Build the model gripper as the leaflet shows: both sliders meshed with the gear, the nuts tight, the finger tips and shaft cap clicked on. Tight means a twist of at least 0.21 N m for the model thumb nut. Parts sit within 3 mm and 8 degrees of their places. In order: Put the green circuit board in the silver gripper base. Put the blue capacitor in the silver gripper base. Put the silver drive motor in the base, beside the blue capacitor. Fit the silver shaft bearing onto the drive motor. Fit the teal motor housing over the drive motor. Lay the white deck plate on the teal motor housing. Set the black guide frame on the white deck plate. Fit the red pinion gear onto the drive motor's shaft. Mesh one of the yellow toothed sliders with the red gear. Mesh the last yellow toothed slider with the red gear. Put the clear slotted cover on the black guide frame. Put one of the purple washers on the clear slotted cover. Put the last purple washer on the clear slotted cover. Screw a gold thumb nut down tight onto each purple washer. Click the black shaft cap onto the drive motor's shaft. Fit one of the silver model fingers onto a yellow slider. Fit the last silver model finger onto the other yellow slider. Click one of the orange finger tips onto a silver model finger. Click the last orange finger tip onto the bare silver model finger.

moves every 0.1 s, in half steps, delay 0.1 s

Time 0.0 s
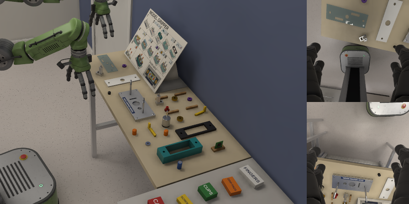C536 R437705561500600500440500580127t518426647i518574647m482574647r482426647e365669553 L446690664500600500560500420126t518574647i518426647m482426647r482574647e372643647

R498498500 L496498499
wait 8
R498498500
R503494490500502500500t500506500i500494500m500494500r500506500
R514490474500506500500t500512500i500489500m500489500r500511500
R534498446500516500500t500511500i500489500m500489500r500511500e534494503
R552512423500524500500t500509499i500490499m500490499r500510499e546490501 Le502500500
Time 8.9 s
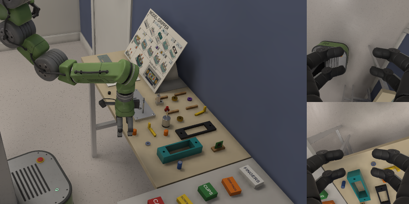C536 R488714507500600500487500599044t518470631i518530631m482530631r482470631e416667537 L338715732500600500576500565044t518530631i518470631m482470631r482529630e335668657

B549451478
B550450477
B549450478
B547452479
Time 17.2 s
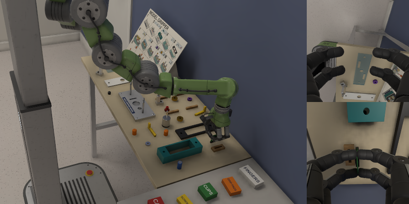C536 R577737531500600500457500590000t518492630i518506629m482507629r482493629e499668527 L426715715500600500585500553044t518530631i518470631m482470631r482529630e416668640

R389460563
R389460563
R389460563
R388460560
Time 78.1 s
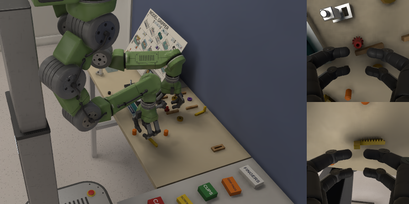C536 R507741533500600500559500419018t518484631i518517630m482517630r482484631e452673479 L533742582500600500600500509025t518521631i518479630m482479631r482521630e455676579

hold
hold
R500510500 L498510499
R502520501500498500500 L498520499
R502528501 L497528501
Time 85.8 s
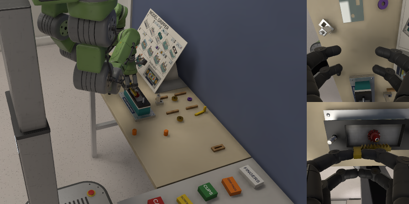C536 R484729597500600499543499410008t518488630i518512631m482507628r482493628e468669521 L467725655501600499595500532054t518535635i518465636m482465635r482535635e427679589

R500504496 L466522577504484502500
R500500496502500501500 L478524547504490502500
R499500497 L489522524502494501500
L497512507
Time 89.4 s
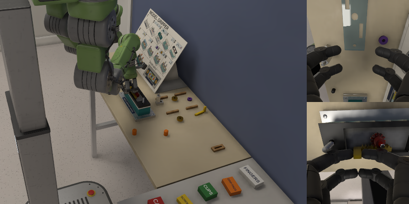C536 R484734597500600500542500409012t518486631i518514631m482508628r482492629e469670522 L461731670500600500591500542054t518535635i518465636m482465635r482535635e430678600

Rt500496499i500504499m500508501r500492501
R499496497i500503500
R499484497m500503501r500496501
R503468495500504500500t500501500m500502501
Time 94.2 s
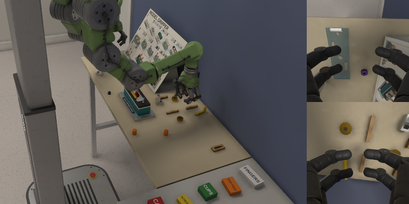C536 R552731583500600500442500581018t518483630i518517631m482517631r482483630e488674539 L459731701500600500591500542054t518535635i518465636m482465635r482535635e427678631

R511496501501500498500 L496498489
R527498504502500496500 L491500478
R553516505505500494500 L481522456
R574538506506500492500 L476546438
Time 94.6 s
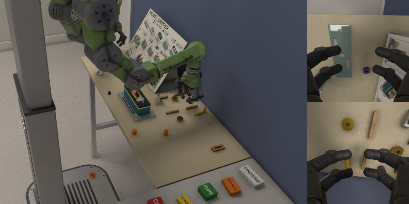C536 R556731583502600501441500581018t518483630i518517631m482517631r482483630e490673540 L458731698500600500591500542054t518535635i518465636m482465635r482535635e426678629

R577546505507502490500 L474554433
R568542506507502490500 L479548441
R549530503506500492500 L484534459
R530518503 L488522474
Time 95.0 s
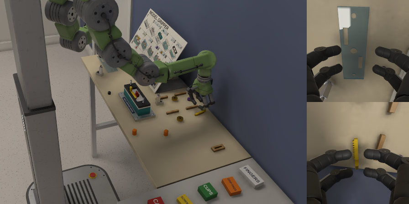C536 R571740585507600505442500581018t518483630i518517631m482517631r482483630e500670543 L453742685500600500591500542054t518535635i518465636m482465635r482535635e421682616

R513508500 L493510488
R503500499
hold
hold
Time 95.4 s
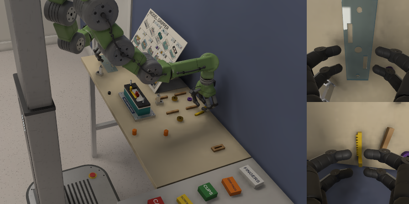C536 R574742585508599506442500581018t518483630i518517631m482517631r482483630e503668544 L452744683500600500591500542054t518535635i518465636m482465635r482535635e419682613

hold
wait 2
L499498502
hold
hold
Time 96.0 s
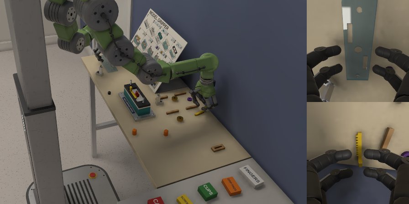C536 R574742585508599506442500581018t518483630i518517631m482517631r482483630e502668544 L452744683500600500591500542054t518535635i518465636m482465635r482535635e419682613

hold
R497508501
R496516505
R496522505
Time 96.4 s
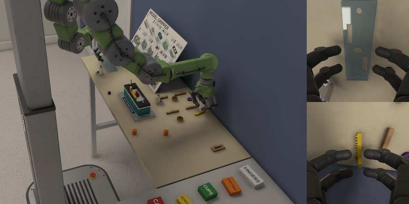C536 R574743586508599506442500581018t518483630i518517631m482517631r482483630e502668544 L452744684500600500591500542054t518535635i518465636m482465635r482535635e419682614

R499522502
R498518499
R498510499t500502501i500497500m500497500r500502501
R498504499t500504501i500495500m500495500r500504501
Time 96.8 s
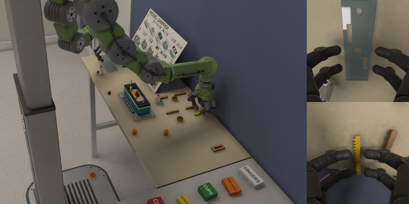C536 R574747586508599506442500581018t518484630i518517631m482517631r482483630e503668545 L452744684500600500591500542054t518535635i518465636m482465635r482535635e419682614

R498502499t500504500i500495500m500495500r500505500
Rt500504500i500495500m500495500r500505500
Rt500499499i500499499m500499499r500501499
Rt500501499i500496498m500496498r500504498
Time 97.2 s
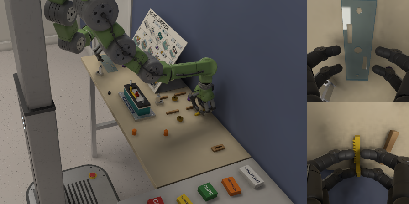C536 R574748586508599506442500581008t518488631i518511631m482511631r482489631e503668545 L452744684500600500591500542054t518535635i518465636m482465635r482535635e419682613

R499498497t500503498i500494497m500494497r500506497
Rm500494497r500506497
Rt500503499m500494498
R495498496m500494497
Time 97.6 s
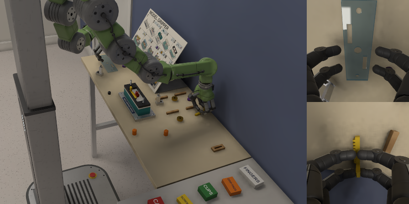C536 R574748586508599506442500581000t518491629i518506628m482510630r482490630e503668545 L452744684500600500591500542054t518535635i518465636m482465635r482535635e419682614

R488498492r500505498
R478498485t500499502i500504503m500500501r500500501
R471500477
R468500474m500500501r500501501
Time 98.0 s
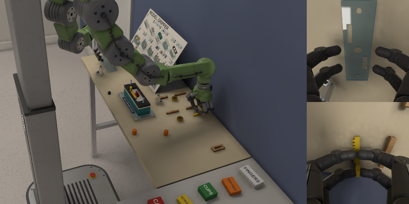C536 R571748585508599506442500581001t518491630i518508629m482510631r482489631e501670543 L452744684500600500591500542054t518535635i518465636m482465635r482535635e419682614

R469500477
R477498483m500499499
R485498489t500497500i500503500m500502499r500499499
Rt500493500i500507500m500507499r500494499
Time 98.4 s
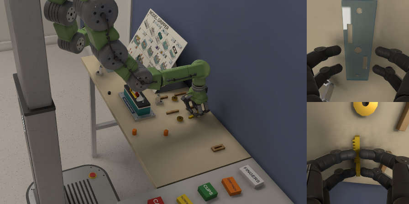C536 R566748580509599506442500581004t518490631i518510631m482511631r482489632e494674539 L452744684500600500591500542054t518535635i518465636m482465635r482535635e419682614

Rm500508499r500493499
Rm500505500r500495500
Rm500501500r500498500
hold
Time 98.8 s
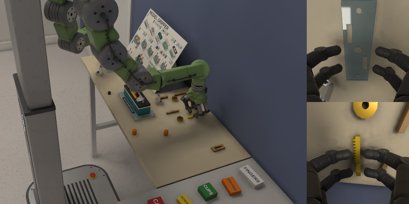C536 R565748580508599506442500581018t518483631i518516631m482517630r482483631e493675539 L452744684500600500591500542054t518535635i518465636m482465635r482535635e419682614

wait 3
R498500499
R498498499
R499486497
R499476497500492500500t500498500i500503500m500502500r500498500
R498474499500466500500
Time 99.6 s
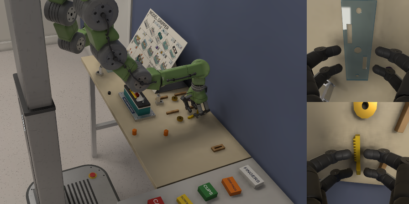C536 R565746580508599506441500581018t518483631i518517631m482517630r482483631e493675539 L452744684500600500591500542054t518535635i518465636m482465635r482535635e419682614

R499478502499436502500i500502500
R500484504496418505500
R501486507494410504500
R502490510495406502500
